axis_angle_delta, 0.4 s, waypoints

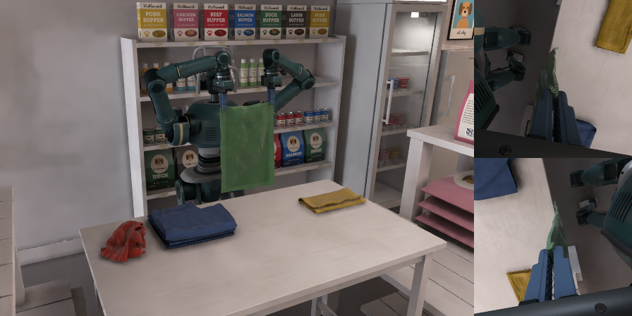R 267 -63 1332, 5 0 -100, -100 0 -5, 4. L 270 178 1334, 7 0 -100, 100 1 7, 4. Base. Camera 1919 -830 1723, -84 43 -33, 45 89 1

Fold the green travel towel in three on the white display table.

right position: -1.5 0.0 -4.9; rotation: 0.04 1.00 0.03 3.5; gripper: 0.0
left position: -1.5 0.0 -5.0; rotation: 0.01 1.00 0.00 3.6; gripper: 0.0
base: 0.0 0.0 0.0
